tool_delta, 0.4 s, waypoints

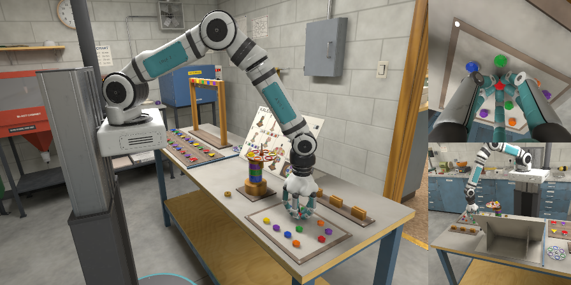R 254 516 736, 0 100 0, 0 0 -100, 17, tips 0 -16 146, 16 -5 146, 10 14 147, -10 13 147, -15 -5 147. Base. Camera 535, -2 32 95, 100 6 0

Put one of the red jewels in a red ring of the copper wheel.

R493490440500500502485t500509495i489504493m493490494r508489492l512504493
